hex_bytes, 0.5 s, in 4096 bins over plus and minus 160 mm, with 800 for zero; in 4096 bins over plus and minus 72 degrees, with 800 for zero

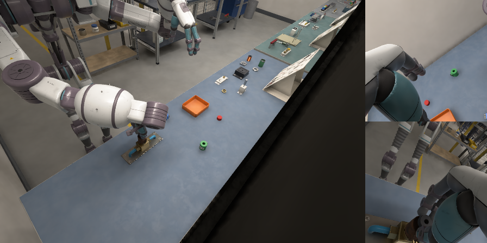R -131 677 508, 0 100 1, -53 -1 84, 17, tips 21 38 153, 34 75 155, 8 75 154. L 31 379 796, 0 100 0, -68 0 74, 119, tips 21 14 152, 30 -130 154, 6 -130 154. Camera 804, 7 75 66, 100 -9 0

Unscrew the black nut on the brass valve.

7FC8028007FF802832D6480877B81E81585481A7F784F8208017FF800800800800000800800800800800800800800800
